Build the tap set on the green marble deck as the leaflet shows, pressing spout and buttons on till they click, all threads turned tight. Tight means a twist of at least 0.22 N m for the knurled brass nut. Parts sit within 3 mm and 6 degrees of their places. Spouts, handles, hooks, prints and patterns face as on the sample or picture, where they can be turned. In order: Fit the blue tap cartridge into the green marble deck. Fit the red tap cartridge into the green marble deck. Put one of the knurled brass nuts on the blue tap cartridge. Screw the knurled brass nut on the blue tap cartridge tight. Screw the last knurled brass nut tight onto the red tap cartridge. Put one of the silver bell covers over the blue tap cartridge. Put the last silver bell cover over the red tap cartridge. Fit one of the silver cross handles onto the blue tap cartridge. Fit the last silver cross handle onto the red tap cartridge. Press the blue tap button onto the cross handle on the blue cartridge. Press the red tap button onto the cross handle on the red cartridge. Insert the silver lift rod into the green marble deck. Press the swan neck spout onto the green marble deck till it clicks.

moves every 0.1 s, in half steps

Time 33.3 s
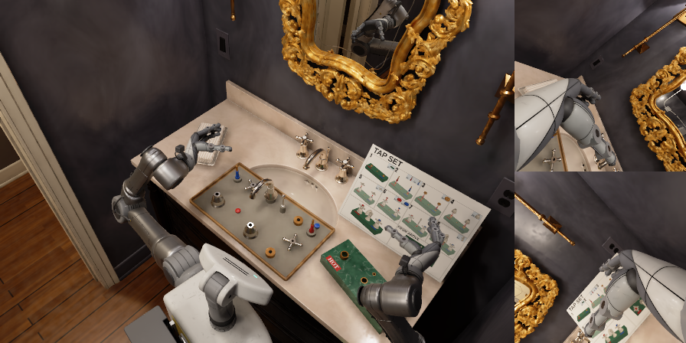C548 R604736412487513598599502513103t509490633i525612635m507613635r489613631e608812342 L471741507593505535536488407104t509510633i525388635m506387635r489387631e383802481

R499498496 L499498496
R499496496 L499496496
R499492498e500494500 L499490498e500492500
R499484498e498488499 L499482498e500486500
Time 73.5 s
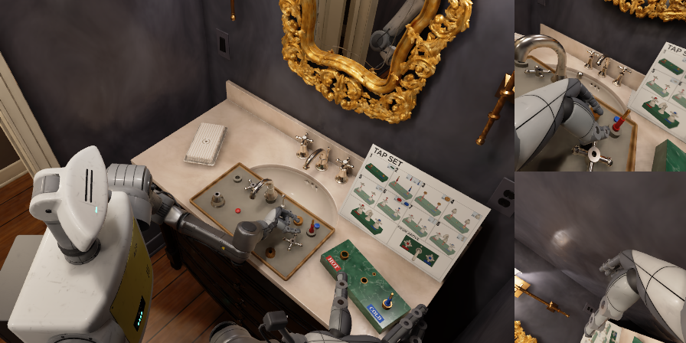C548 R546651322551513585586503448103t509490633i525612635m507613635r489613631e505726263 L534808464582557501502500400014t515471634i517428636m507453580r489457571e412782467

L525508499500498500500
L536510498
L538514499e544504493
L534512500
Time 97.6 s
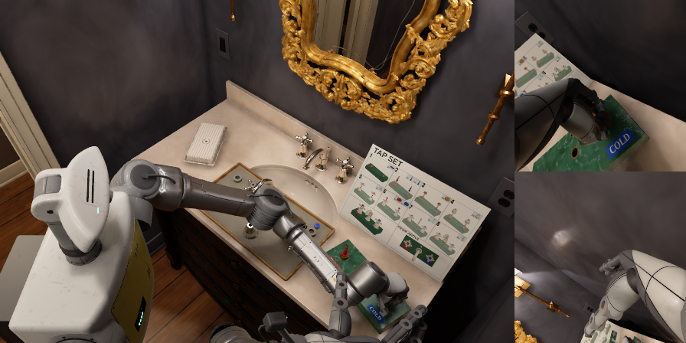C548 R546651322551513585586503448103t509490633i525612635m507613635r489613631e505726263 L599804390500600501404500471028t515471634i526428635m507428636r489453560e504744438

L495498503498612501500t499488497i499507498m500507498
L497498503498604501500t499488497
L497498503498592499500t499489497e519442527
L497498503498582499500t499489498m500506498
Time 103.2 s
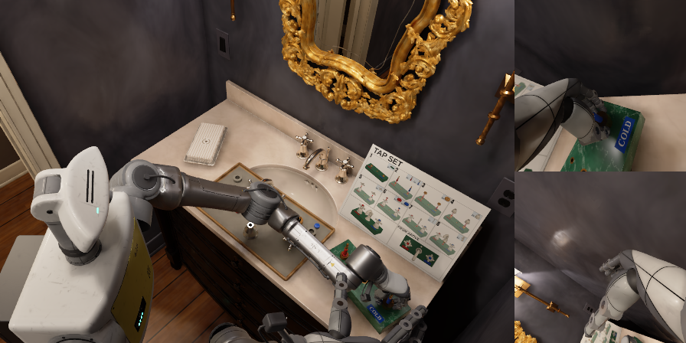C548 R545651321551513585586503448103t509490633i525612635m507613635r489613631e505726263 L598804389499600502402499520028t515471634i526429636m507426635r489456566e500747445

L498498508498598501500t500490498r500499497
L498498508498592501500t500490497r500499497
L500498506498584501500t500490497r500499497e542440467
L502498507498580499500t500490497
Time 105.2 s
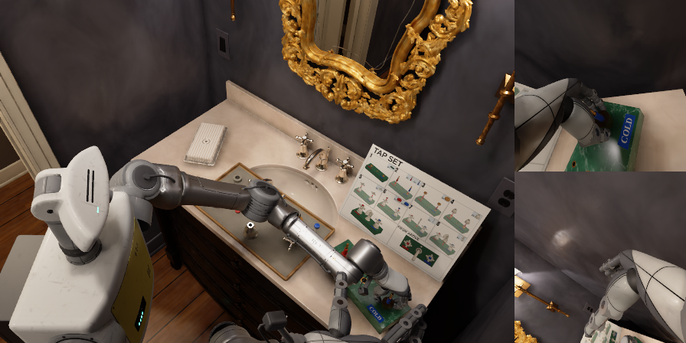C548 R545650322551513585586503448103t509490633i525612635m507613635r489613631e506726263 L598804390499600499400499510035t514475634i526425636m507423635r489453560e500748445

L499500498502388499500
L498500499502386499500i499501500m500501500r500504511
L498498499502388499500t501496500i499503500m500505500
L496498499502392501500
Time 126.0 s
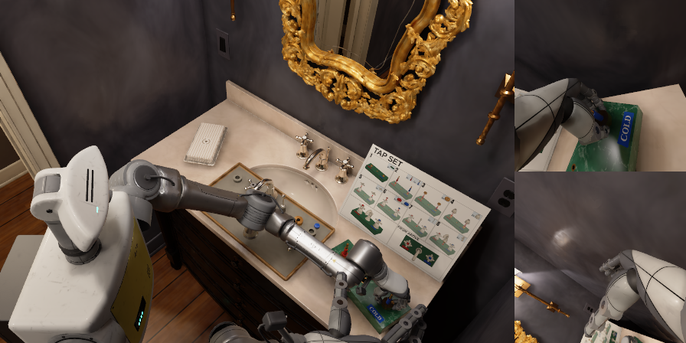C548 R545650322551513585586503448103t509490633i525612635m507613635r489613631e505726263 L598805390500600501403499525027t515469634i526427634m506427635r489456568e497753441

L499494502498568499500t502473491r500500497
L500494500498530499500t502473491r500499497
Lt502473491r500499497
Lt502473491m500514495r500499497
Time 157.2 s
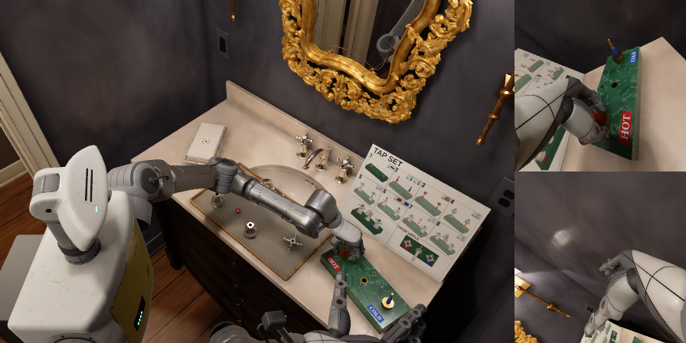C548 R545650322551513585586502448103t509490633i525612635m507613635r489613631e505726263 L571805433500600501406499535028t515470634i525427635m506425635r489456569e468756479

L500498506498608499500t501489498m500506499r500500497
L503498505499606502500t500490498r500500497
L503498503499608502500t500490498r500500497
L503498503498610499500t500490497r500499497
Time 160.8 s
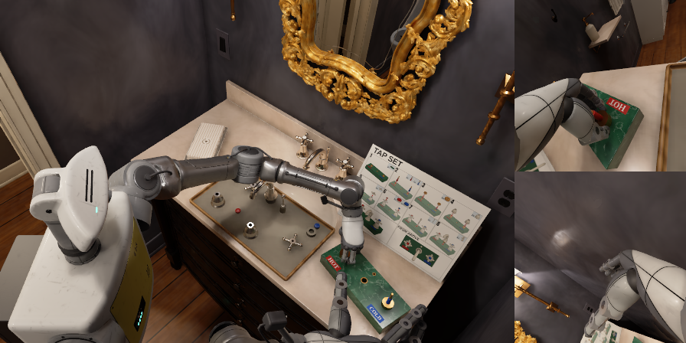C548 R546651322551513585585503448103t509490633i525612635m507613635r489613631e505726263 L572805434501600500505500600028t515470634i526427636m507426635r489456563e489738474

L501496498499586502500t500496499i499504499m500503499r500500499
Lt500501500i500501500m500501500r500501502
L496496499500480500500i500499500m500499500
L496498501502430501500t500501500
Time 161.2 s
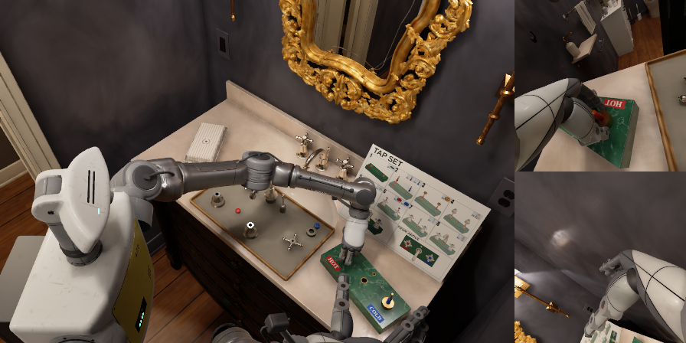C548 R546651321551513585586503448103t509490633i525612635m507613635r489613631e505726263 L572805434500600500517500599031t515472634i526425636m507426635r489457564e497735465

L493498502500400500500m500498500
L493498502501388498500t500501500i500499500
L494496498499390498500t500502500i500498500m500498500
L495498494499392498500e426552530
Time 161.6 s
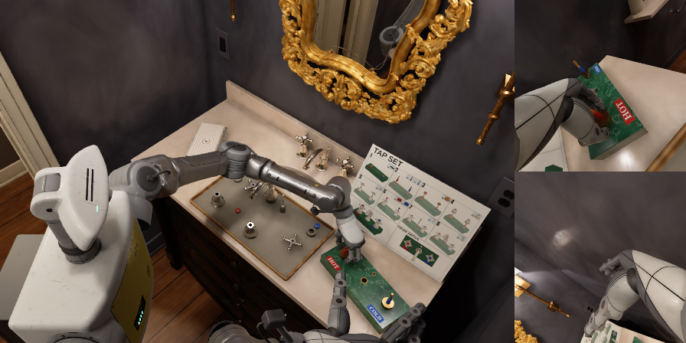C548 R545650322551513585586502448103t509490633i525612635m507613635r489613631e505726263 L572805434499600501441498581034t515473634i527423636m507423635r489457565e479742482

L498498493499394498500i499500499e436574497
L498498493499392496500
L499496496499390496500t500498501i499505500m500503500r500500507
L499496496501388498500t501497500i500504500m500505500
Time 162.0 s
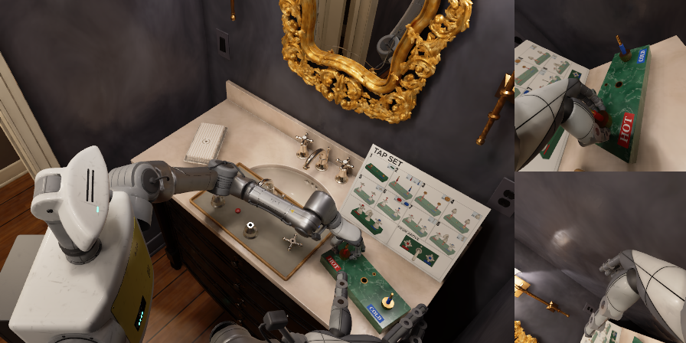C548 R546650322551514585586503448103t509490633i525612635m507613635r489613631e505726263 L572805434499600500401499514033t515473634i526425635m507424635r489457568e468758478

L499498498501410498500t501496500i500504500
L497498497t500499500i500499500m500502500
L496500499502514499500t500496499i500502499
L498500501502566501500t501492498i499504499m500504498r500500497
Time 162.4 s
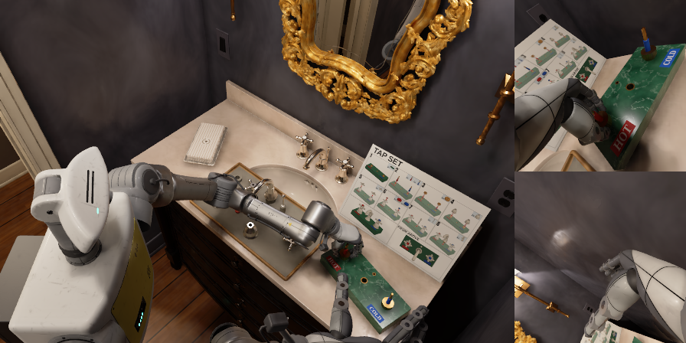C548 R546651321551513585586503448103t509490633i525612635m507613635r489613631e505726263 L572805433500600500400500498030t515472634i526427635m507425636r489457571e467765470

L498498501502598501500t501491498i499505499
L497498503500610500500t500491498m500505498r500500497
L499498504498610499500t500490498i500505499r500500497
L501498504498606501500t500490498m499506498r500500497e560426508
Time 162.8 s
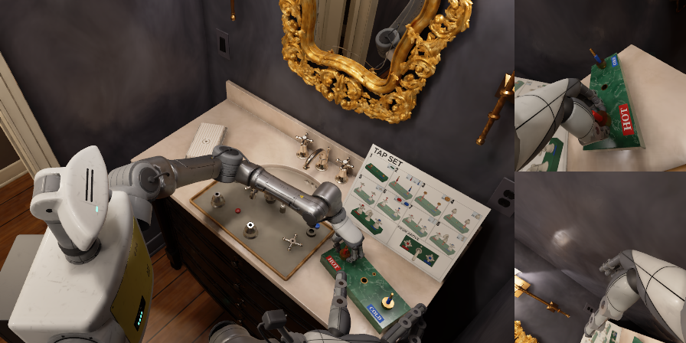C548 R545650322551513585585502448103t509490633i525612635m507613635r489613631e505726263 L572805434500600501429499570028t515470634i526427635m507425635r489456567e472748483

L501498502499606502500t500490498r500500497
L502498501498610501500t500491498r500499497
L502496501498612501500t500491498r500499497
L502496499498612501500t500491498r500499497
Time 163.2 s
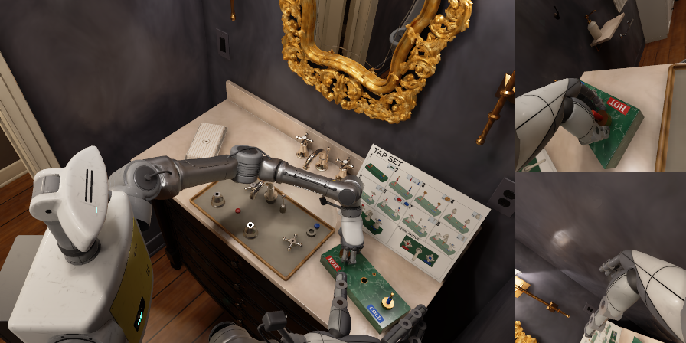C548 R545651322551513585585503448103t509490633i525612635m507613635r489613631e505726263 L572805434501600500501500600028t515470634i526427635m506425635r489456563e489739474

L501496498500594500500t500491498i499506499r500499497
L499496498500554500500t500491498m500506498
Lt500492498r500499498
Lt500492498r500499499
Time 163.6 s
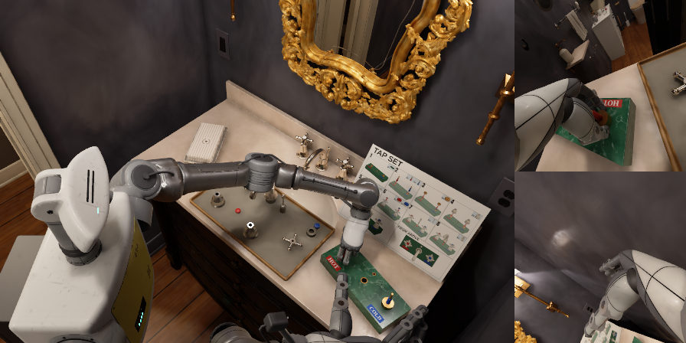C548 R546651321551513585586503448103t509490633i525612635m507613635r489613631e505726263 L572805434501600499534500594028t515470634i526427635m506425635r489454561e500734462

Lt500491498
L499496498500498500500t500495499i499504499m500504499
L499496496500494500500t500499500i500501500m500501500
L499496498500476500500t500501500i500499500m500499500r500501500
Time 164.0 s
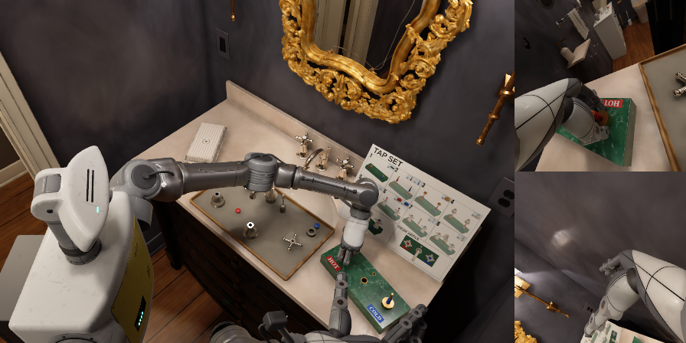C548 R546651321551513585586503448103t509490633i525612635m507613635r489613631e505726263 L572805434501600500530500595029t515471634i527426636m506425635r489454560e499735462

L499498498500436500500
L496498499500404500500t500501500i500499500m500498500
L493498502500390500500i500499500m500498500e414526584
L492496500499390498500t500502500i500498500m500498500
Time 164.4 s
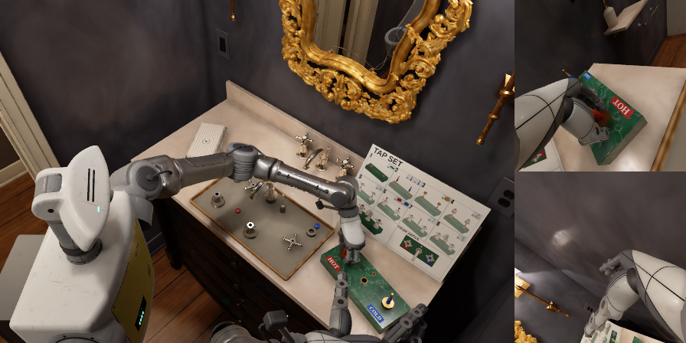C548 R545650322551513585586502448103t509490633i525612635m507613635r489613631e505726263 L572805434499600502462498592033t515472634i527424636m506423635r489455560e484740478

L493498496499394498500m500499500e422550535
L496498493499394498500t500501500m500501500e431578500
L498498493499390498500
L500496494499388496500t500498500i499503500r500502511
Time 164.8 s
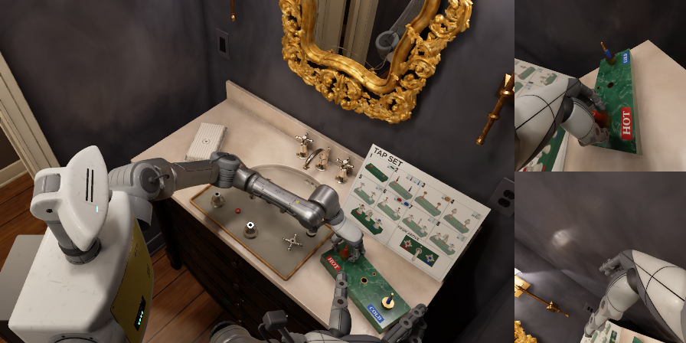C548 R546651322551513585586503448103t509490633i525612635m507613635r489613631e505726263 L572805434499600500407499537034t515474634i527423636m506424635r489455560e470753481

L499498496501388496500t501496500i499506500m501504500
L499498498502402499500i499506500m501504500
L497498497502448499500t500501500i500501500m500504500
L499500498502502499500t500498499i499502499m500501499
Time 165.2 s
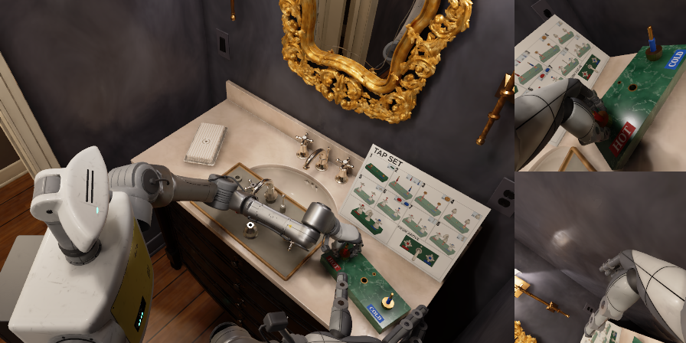C548 R546651321551513585586503448103t509490633i525612635m507613635r489613631e505726263 L572805433500600500401500485031t515472634i526426636m507426636r489457571e467766469

L498500501502556499500t501493499i499504499m500503499r500500499
L495500503502594501500t501488497i499506498m500504498r500500497
L497498503500608500500t501488498
L499498504498610501500t501489498i499507499m500505499r500500497e545410545
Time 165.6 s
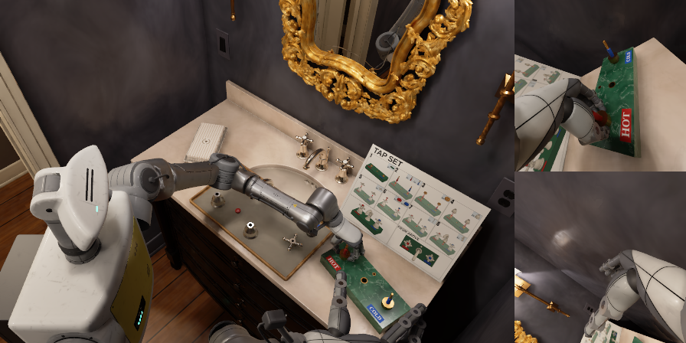C548 R545650322551513585586502448103t509490633i525612635m507613635r489613631e505726263 L571805433500600502414499551028t515470634i526427635m507426635r489457568e469754480

L499498504498608501500t500490498m500505499r500500497
L501498502498606501500t500490498r500500497
L502498501499608502500t500490497r500500497
L502496501498610499500t500491497r500499497
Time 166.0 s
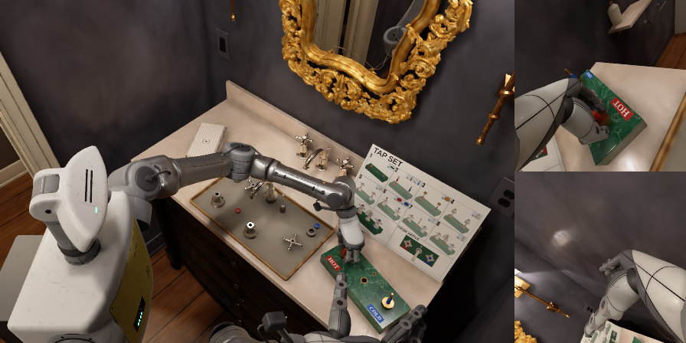C548 R545651321551513585585503448103t509490633i525612635m507613635r489613631e505726263 L572805434501600501476499597028t515470634i526427636m507426635r489457565e483740479

L500498500498612501500t500490497r500499497
L501496498499602502500t500491498r500499497
L499496498501562502500t500491498r500499498
L499496498502522501500t500491498r500499498
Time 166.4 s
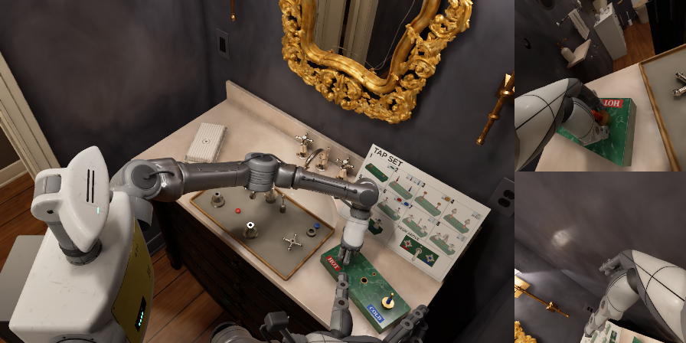C548 R546651321551513585586503448103t509490633i525612635m507613635r489613631e505726263 L572805434500600499533501594028t515470634i526427636m507426635r489455561e499734462

Lt500491498r500499499
L496496499t500491498r500498499
Lt500491498i499507498
Lt500491498
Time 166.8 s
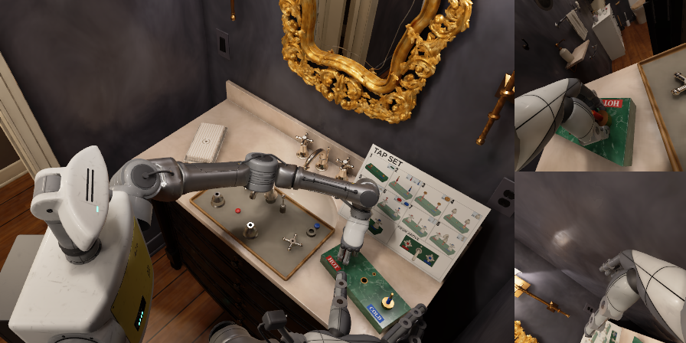C548 R546650322551513585586502448103t509490633i525612635m507613635r489613631e505726263 L572805434501600500534500594028t515470634i526427636m507426635r489453560e500734462

Lt500493499i500505499m500504499
L499496498500496500500t500498500i500501500m500501500
L499496498500482500500t500501500i500499500m500499500r500501500
L496498499500446500500
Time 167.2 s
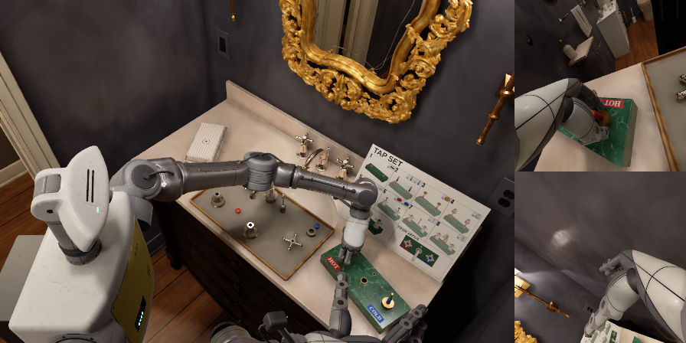C548 R546651321551513585586503448103t509490633i525612635m507613635r489613631e505726263 L572805434500600500523500597031t515472634i526425636m507426635r489454560e499735463

L496498499500412500500i499499500m500499500
L493498502500396500500t500501500i499499500m500498500
L493498502499394498500t500502500i499497500m500497500
L494496498499394498500m500498500
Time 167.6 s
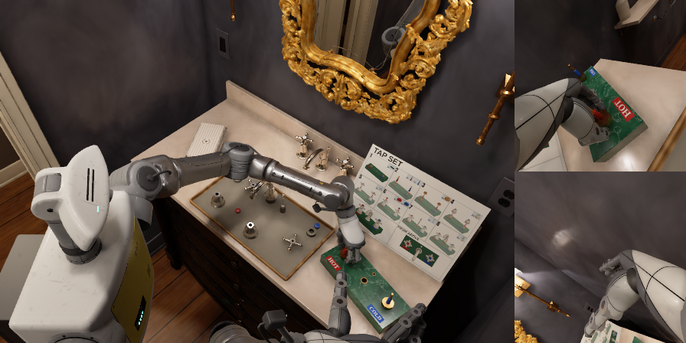C548 R545650322551513585586502448103t509490633i525612635m507613635r489613631e505726263 L572805434499600501451498587035t515473634i525423636m507423635r489454560e481741480

L495496494499396498500t500499500i500503499m500502500r500503511
L496498493499396498500t501496500i500503499m500505500
L498498493499402496500i500502499m500505500
L499498496499442496500t501496500m500500499
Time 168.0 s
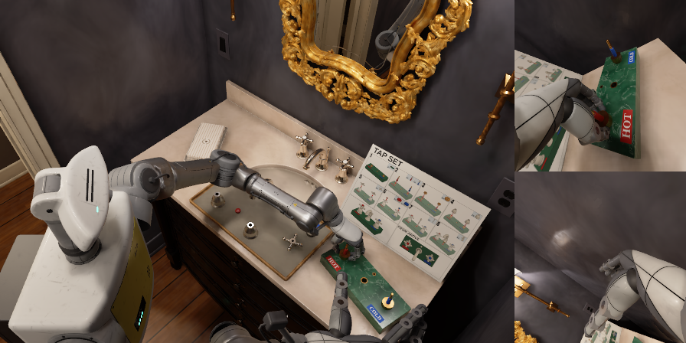C548 R546651322551513585586503448103t509490633i525612635m507613635r489613631e505726263 L572805433499600500406499534031t515472634i525425635m507426636r489457571e470752482

L497498497501490496500t500495499i500502500m500502499
L496500499501538498500t501484496i499508499m500507497r500499498
L498500499500574500500t502475492i499513497m499513496r500500497
L499500502499588502500t502474491i499512497m499514495r500500497e553430512
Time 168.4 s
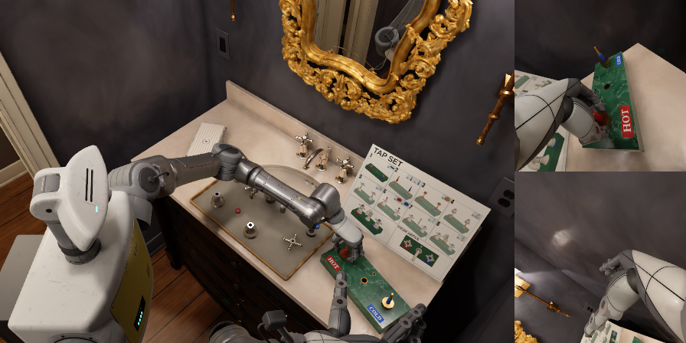C548 R545650322551513585586502448103t509490633i525612635m507613635r489613631e505726263 L571805433500600501418500557027t515470634i525427635m507426635r489456569e472747485

L499498502500590500500t502473490i499513496m500514495r500500497
L499498502500590500500t502474491r500500497
L500498500500584500500t502474491r500500497
L501496498499556502500t502474491r500499497
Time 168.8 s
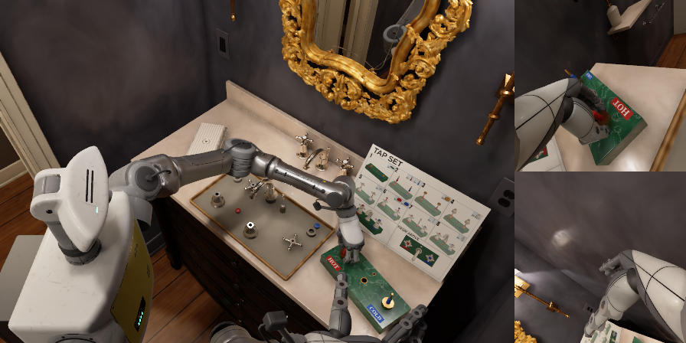C548 R546651321551513585585503448103t509490633i525612635m507613635r489613631e505726263 L572805434501600500472500596026t515469634i526427635m506427635r489457565e483738481

L499496498499522502500t502474491r500499497
Lt502474491r500499497
Lt502474491r500499497
Lt502474491
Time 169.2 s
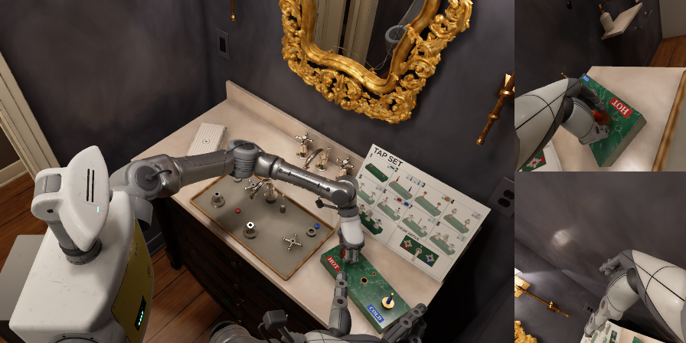C548 R546651322551513585586503448103t509490633i525612635m507613635r489613631e505726263 L572805434500600500476500597026t515469634i526427635m506427635r489455562e485737479

Lt502474491r500499498
L497496497t502474491r500498499
L497494495t502474491
Lt502474491
Lt502474491
Lt502474491
Lt502474491
L497496495500518500500t502474491
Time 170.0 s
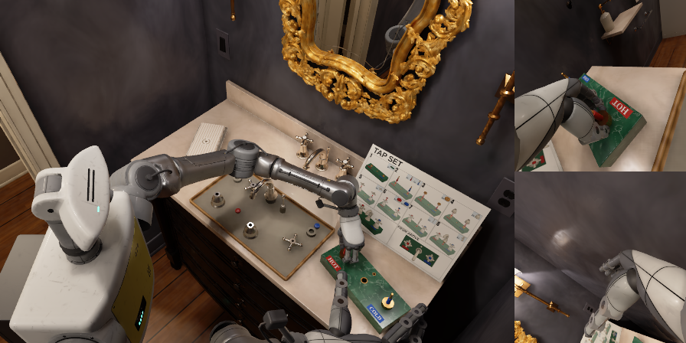C548 R546651322551514585586503448103t509490633i525612635m507613635r489613631e505726263 L572805434500600500476500597026t515469634i526427635m506427635r489453560e485737479

L497496495500544500500t502474491
L497496495500562500500t502474491
L497496495500568500500t502473491
L495494496500554500500t502473491i498514496m500511496
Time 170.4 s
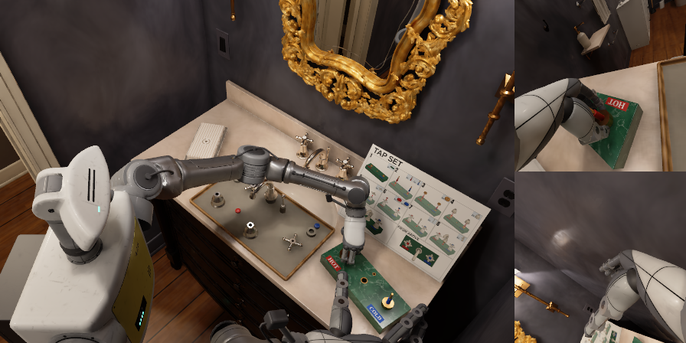C548 R546651322551514585585503448103t509490633i525612635m507613635r489613631e505726263 L573805434501600499513500599026t515470634i526426635m506430634r489453560e495735469

L490494497502528501500t502473491i498515496m500509497
Lt502473491
Lt502473490
Lt501473491
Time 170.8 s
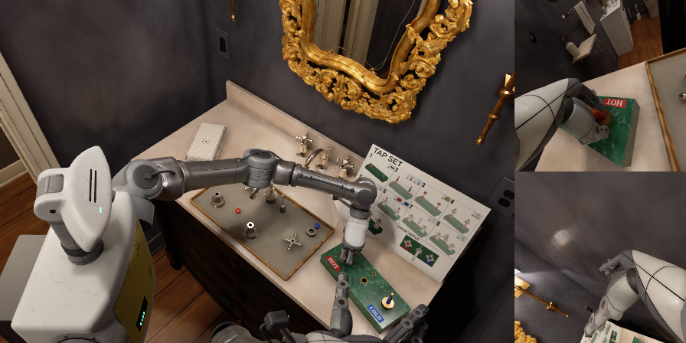C548 R546651322551513585586503448103t509490633i525612635m507613635r489613631e506726263 L573805434501600500524500597026t515470634i525425635m506431634r489453560e498734466

Lt500486496i499508498m500504498
Lt500500501i500501500m500501500
Lt500501500i500499500m500499500
hold
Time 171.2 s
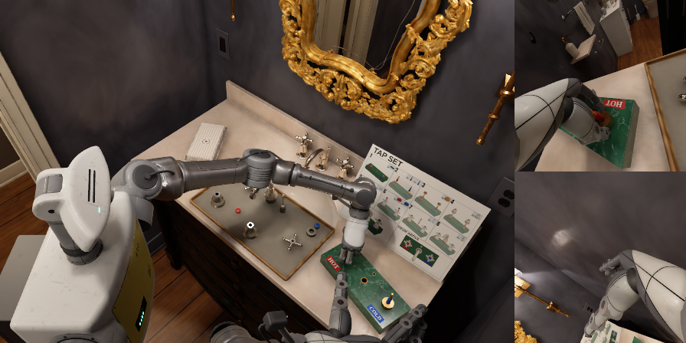C548 R545650322551513585586502448103t509490633i525612635m507613635r489613631e505726263 L572805433501600500525500597030t515473635i525425635m506429635r489453560e498734466

L494498500499502502500t500499499i500498500m500499500
Lt500499499i500498500
Lt500503499i500495500m500495499
Lt499506499i500494500m501492499r500502505
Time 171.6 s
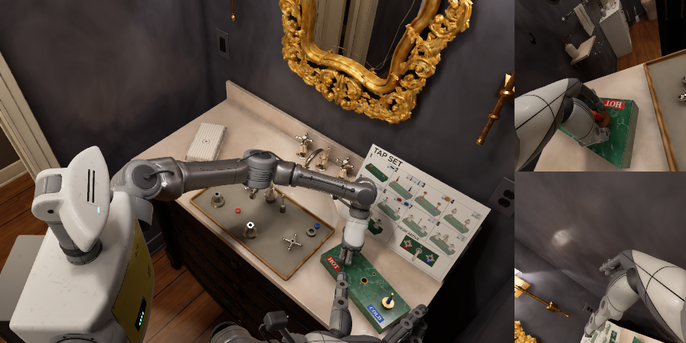C548 R546651322551513585586503448103t509490633i525612635m507613635r489613631e505726263 L572805433500600499526501597035t515474634i525421635m506426634r489453560e498734465

Lt499507500i500496500m502491500
Lt499503500i501499500m501496501r500501506
Li501502500r500501506
Lr500501505
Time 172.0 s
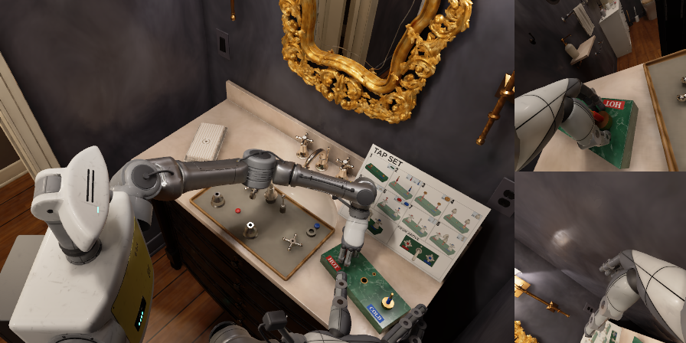C548 R546651322551513585586503448103t509490633i525612635m507613635r489613631e505726263 L572805434500600500526500597043t514479634i526420635m507420635r489455568e498734465

Lr500502504
Lr500501502
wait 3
L496498501
hold
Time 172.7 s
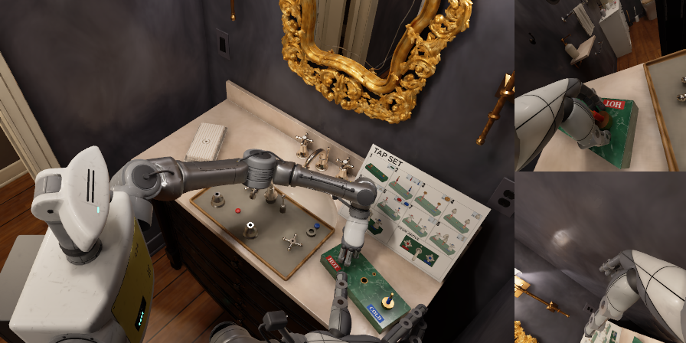C548 R546651322551513585586503448103t509490633i525612635m507613635r489613631e505726263 L572805434500600500526500597043t514479634i526420635m507420635r489457571e498734465

hold
L496498499
hold
L499496498
L514486494
L531476488501500498500t500502500i500497500m500497500
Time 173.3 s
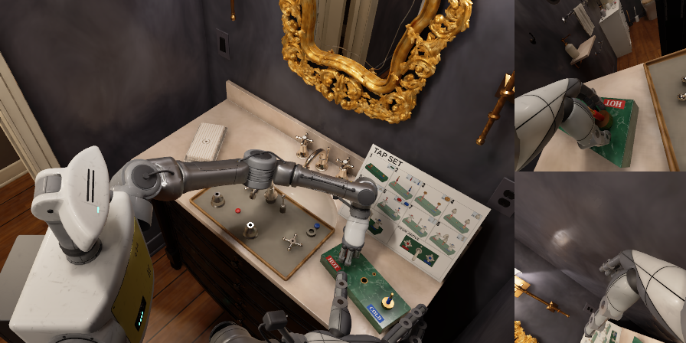C548 R545650322551513585586502448103t509490633i525612635m507613635r489613631e505726263 L573804433500600499526501597043t514479634i526420635m507420635r489457571e500733463

L537466488502504499500t499506500i500494500m500494500
L528464490504510499500t499507500i500492500m500493500
L499468496511520497500
L469476505516528495500
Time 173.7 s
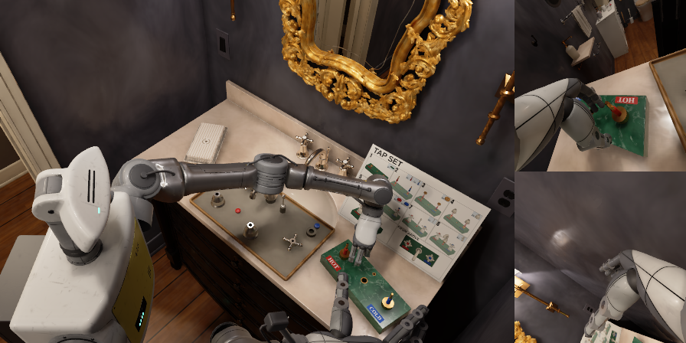C548 R546651321551513585586503448103t509490633i525612635m507613635r489613631e505726263 L579798432501600503533497594056t513485634i526413635m507413635r489457571e506728455

L450478514516532495500
L444480519516534495500e480494544
L438484519518534497500e473490546
L433488519518532497500e470490549
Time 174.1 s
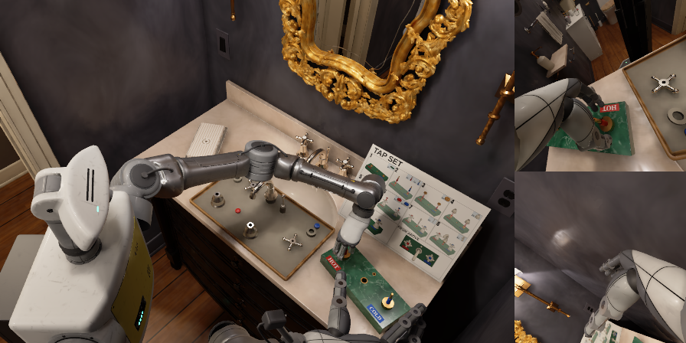C548 R545650322551513585586502448103t509490633i525612635m507613635r489613631e505726263 L569794436508599515555483582057t513486634i526412635m507413635r489457571e499727468

L441492515516532496500e478494537
L452494513515532498500
L459496511515532498500
L462498509516532496500
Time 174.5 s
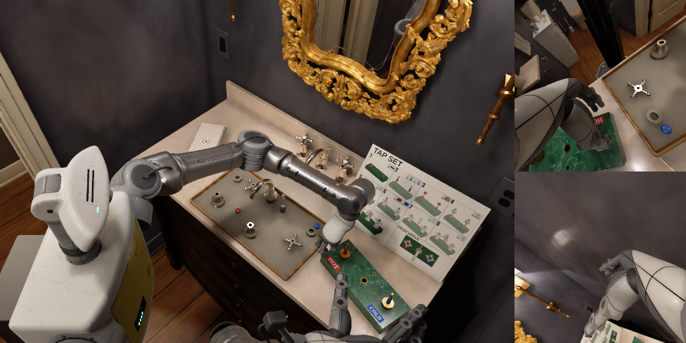C548 R546651322551513585586503448103t509490633i525612635m507613635r489613631e505726263 L558793439516596524572472564057t513486634i526412635m507413635r489457571e494725476

L459498511518534497500
L459496512518534497500
L457498512518532497500
L455498511518532497500
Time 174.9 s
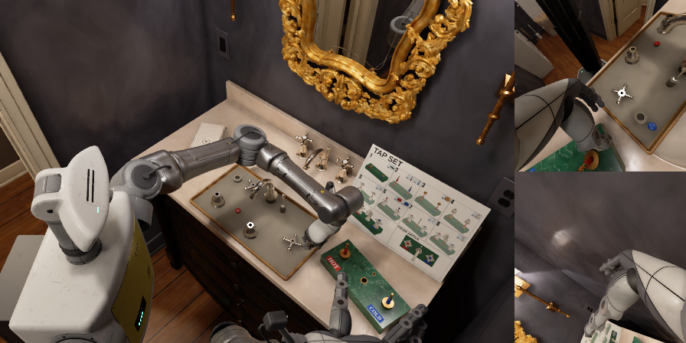C548 R546651322551513585586503448103t509490633i525612635m507613635r489613631e505726263 L550793442526591531584463539057t513486634i526412635m507413635r489457571e490724481

L452498513516532496500
L452500515516532496500
L450500514518534497500
L450500514518534497500
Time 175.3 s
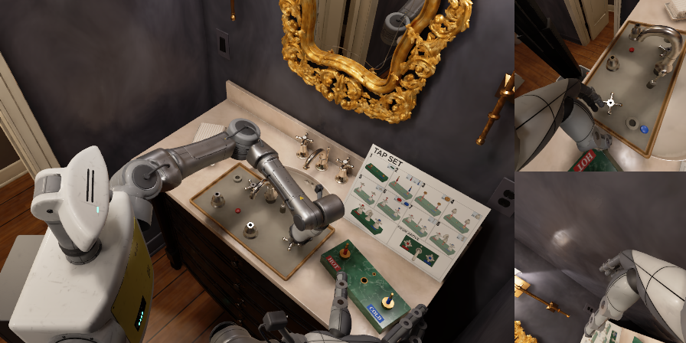C548 R546651322551513585586503448103t509490633i525612635m507613635r489613631e505726263 L542793445535587534589457516057t513486634i526412635m507413635r489457571e485723486

L449500516518532497500
L449500516516532496500
L451500516516532495500
L451500516518532495500e487484515
